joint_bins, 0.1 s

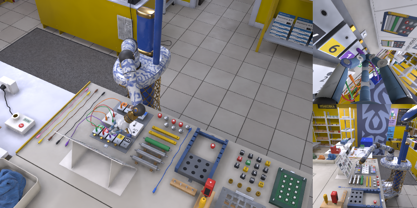R joints -28 60 18 69 -64 71 130, 624 223 918, 40 -54 -74, 35 -66 67, 0, tips 0 -5 148, 5 5 150, -6 5 149. Torso joints 572. Base. Camera 1516 964 2382, -62 -31 -72, -49 87 4

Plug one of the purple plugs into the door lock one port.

131 127 130 128 130 127 125 0 128 123 129 134 131 130 122 131 130 128 128 128 128
